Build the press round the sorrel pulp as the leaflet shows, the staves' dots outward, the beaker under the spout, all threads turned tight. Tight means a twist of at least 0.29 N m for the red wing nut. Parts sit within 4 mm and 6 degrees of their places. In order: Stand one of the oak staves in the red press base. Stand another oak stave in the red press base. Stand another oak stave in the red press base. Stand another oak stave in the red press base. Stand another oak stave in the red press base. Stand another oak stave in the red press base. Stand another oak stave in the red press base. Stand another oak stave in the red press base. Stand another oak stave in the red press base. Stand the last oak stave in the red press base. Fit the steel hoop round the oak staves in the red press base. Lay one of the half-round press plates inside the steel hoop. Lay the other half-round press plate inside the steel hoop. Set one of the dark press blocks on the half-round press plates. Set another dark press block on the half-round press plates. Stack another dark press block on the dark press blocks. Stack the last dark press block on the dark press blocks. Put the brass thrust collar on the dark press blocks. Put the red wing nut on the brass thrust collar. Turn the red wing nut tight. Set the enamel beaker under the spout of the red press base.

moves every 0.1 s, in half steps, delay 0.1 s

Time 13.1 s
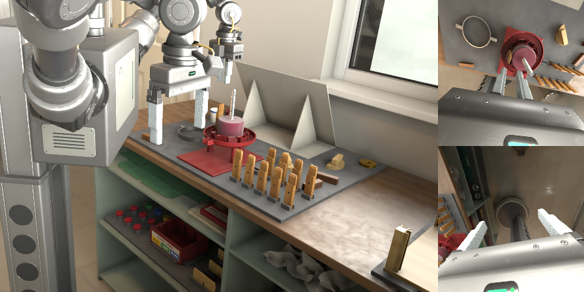C522 R484572433501600500441500419110e450505379 L508582592501600500578499437028e470503639

L530556400499418502500
L531582398498414499500e594516424
L527586397498414499500e595522414
L525584397498414499500e594532409
L525582397498416499500e589542406
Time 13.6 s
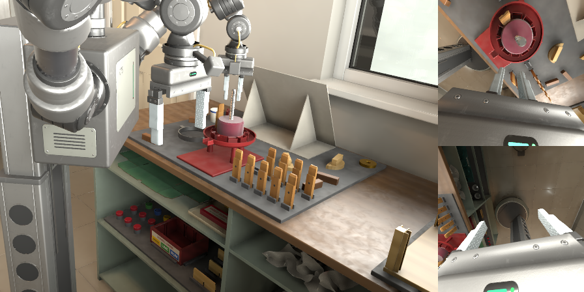C522 R484573433501600500441500419110e450505379 L516598566500600501600500509028e495507616

L527582397498416499500e581550405
L526580407498424499500e568554412
L518568434498446499500
L509552463499466498500
L505530485
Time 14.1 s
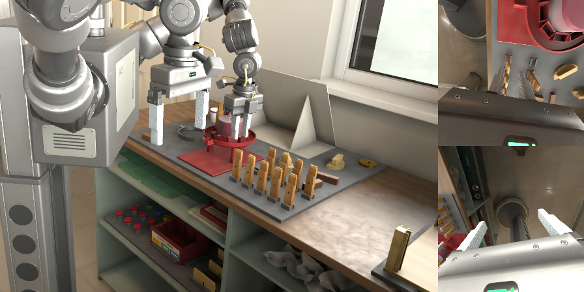C522 R485573433500600500441500419110e450505379 L522617543499600501575500566028e511519596

L501514496
L500506500
hold
hold
hold
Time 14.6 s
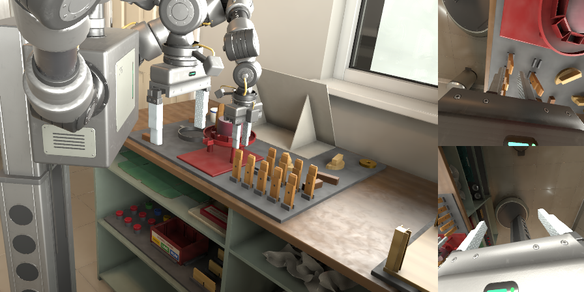C522 R484573433501600500441500419110e450505379 L522620542500600500573500569028e512521596

L498526501
L497548503
L498538501499500502500
L500516500498500501472
hold
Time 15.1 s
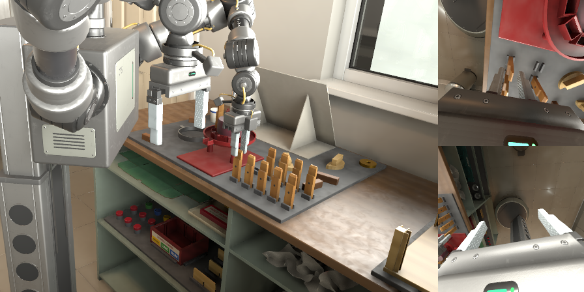C522 R485573433500600500441500419110e450505379 L522627542500600500573500569028e514526595

hold
hold
hold
hold
L500496500
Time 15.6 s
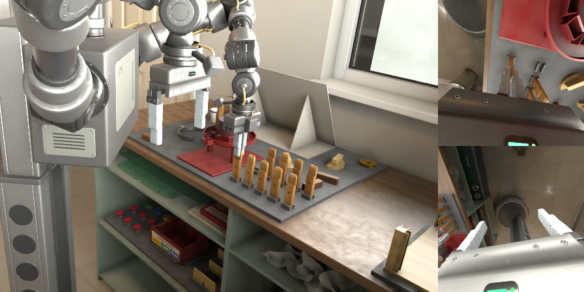C522 R484573433501600500441500419110e450505379 L522627542500600499573501569005e514526596

L500470500
L500440500e476452503
L499406502502502501500
L498384508502508501500
L495376524500526500500
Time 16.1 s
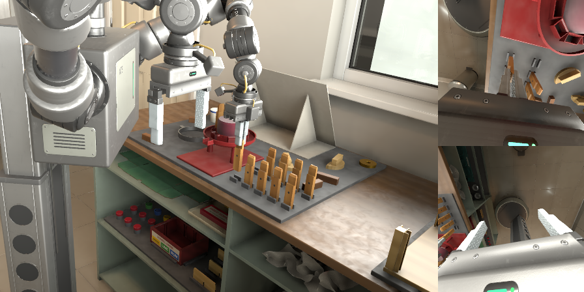C522 R484573433500600500441500419110e450505379 L522612543500600500573500568005e507513598

L493380544500546500500e427426547
L491396564500566500500e424436557
L492408577500582500500e425450563
L490420581502588501500e428460560
L490426583502588501500e428466553
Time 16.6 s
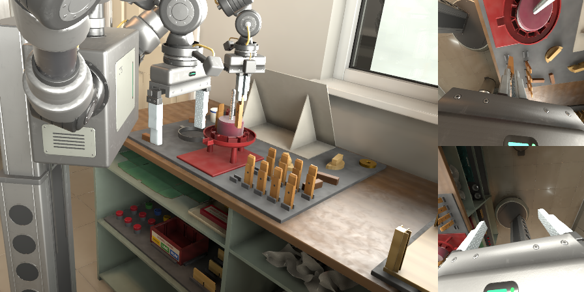C522 R484573433501600500441500419110e450505379 L520584557500600499598500519005e487498614

L490426581502588501500e427470547
L490426581502590501500e428472539
L490426583502590499500e426470530
L490426583501590498500e429470520
L490428583502588501500e433470509
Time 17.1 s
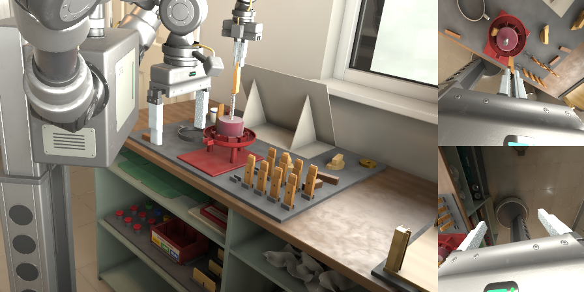C522 R484573433500600500441500419110e450505379 L517566577500600499585499448005e471492623

L490432583502590501500e437472500
L491460579502588501500e451482504
L493500573502578499500e467500519
L496558549502550501500e495528544
L500608521502520501500e532558566
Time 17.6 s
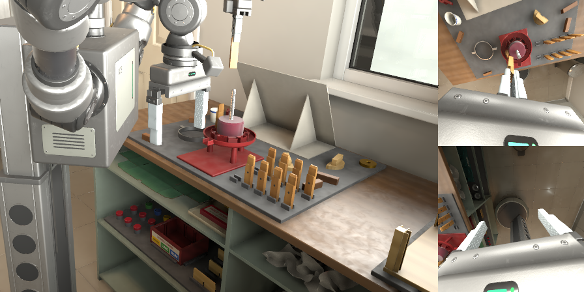C522 R484573433501600500441500419110e450505379 L514555599500600499518499402005e457489629

L503630505e550574569
L502634501e553576560
L501628498498500499500e554580550
L499620498e551576540
L498598499e539556524
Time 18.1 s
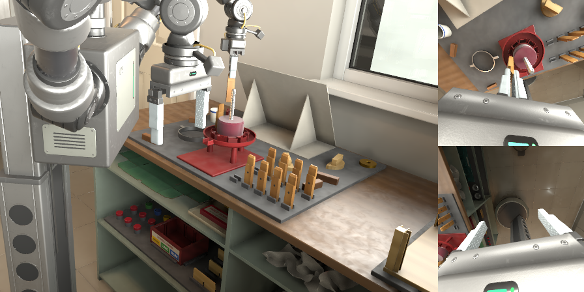C522 R484573433501600500441500419110e450505379 L514589600499600500513500401005e472510643

L498572499
L498542499
L498520499
hold
L500500500
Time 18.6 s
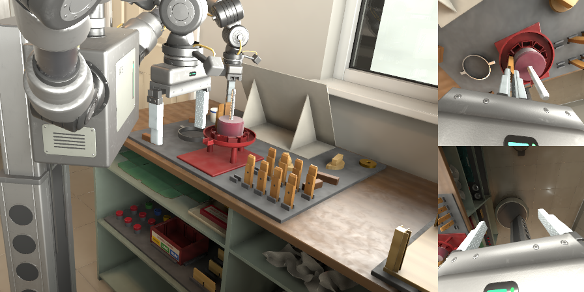C522 R484573433501600500441500419110e450505379 L514603600500600500513500401005e476515645

hold
hold
L500502500
L500506500
L502510501
L502512501
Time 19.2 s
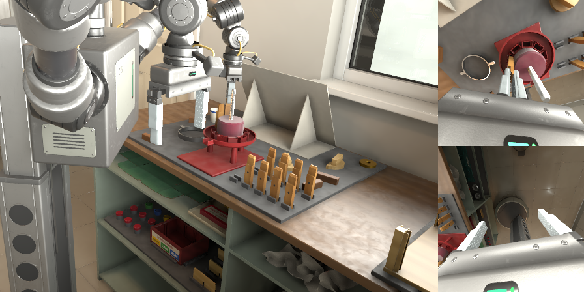C522 R484573433501600500441500419110e450505379 L514605600500600500513500401005e476516645

L502512501502500501500
L500510500e510514503
L500510500e508520507
L500512500e506518508
L500512500
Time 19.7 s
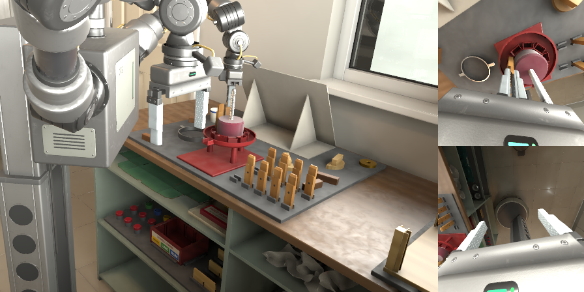C522 R484573433500600500441500419110e450505379 L515608600500600500513500401005e479519646

L500510500
L500510500
hold
hold
hold
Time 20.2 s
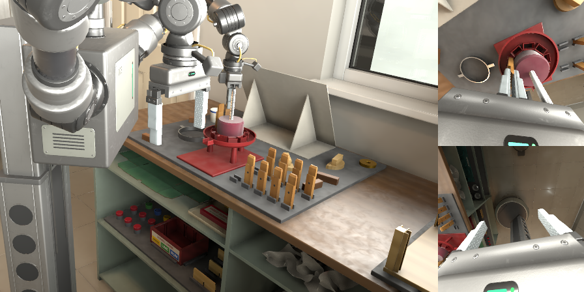C522 R484573433501600500441500419110e450505379 L515609600500600501513501401005e479520646

L502500501500500500500
hold
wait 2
L500502500500500500510
hold
hold
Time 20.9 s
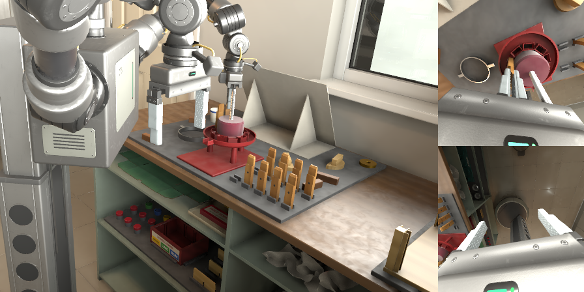C522 R484573433501600500441500419110e450505379 L515609600499600501513501401005e480520646

hold
L500494500
L498466499
L498434499
L500400500501500498500
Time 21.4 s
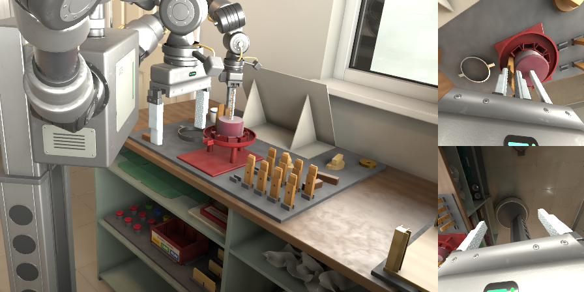C522 R484573433500600500441500419110e450505379 L515606600499600501513501401015e478519646

L502382494501502498513e461438478
L517398472500516500500e486436456
L536430444499530502500e520448435
L553494422499540502500e557476427
L562550410500548500500
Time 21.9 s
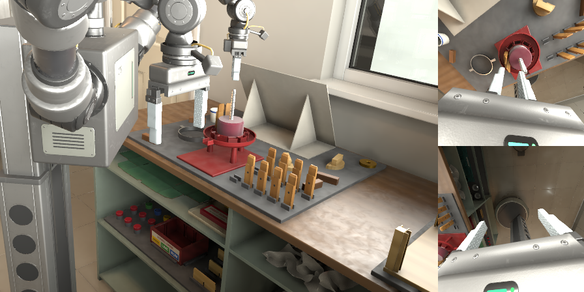C522 R484573433501600500441500419110e450505379 L520581592500600500498500400028e478504633

L566580407500550500500
L561584408500550500500
L559582407498550499500
L559582407498550499500
L561582408498548499500e570544406
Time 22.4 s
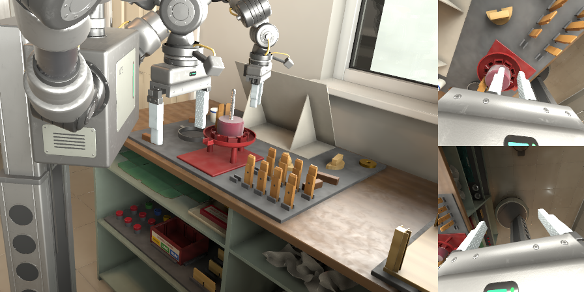C522 R484573433501600500441500419110e450505379 L535599570499600501458501409028e498510616

L558580413499546498500e559544407
L543570434499536498500
L527556458499522498500
L513536483498510499500
L503520497498504499500
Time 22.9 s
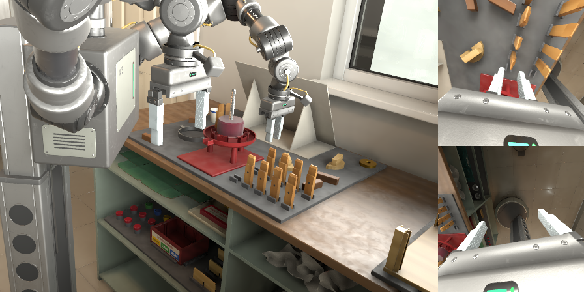C522 R484573433501600500441500419110e450505379 L548619550499600501428500430028e513523594

hold
hold
hold
L501526498
L502546501499500498500
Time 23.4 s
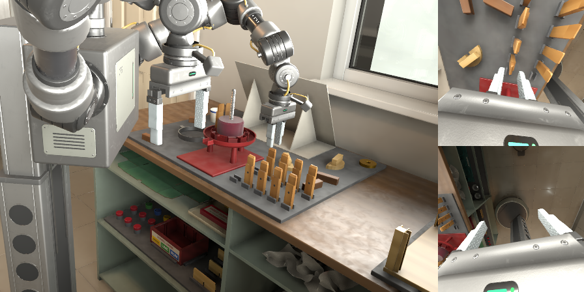C522 R484573433501600500441500419110e450505379 L548620550500600500428500431028e513523594

L502538501
L500516500500500500472
hold
L498500499
hold
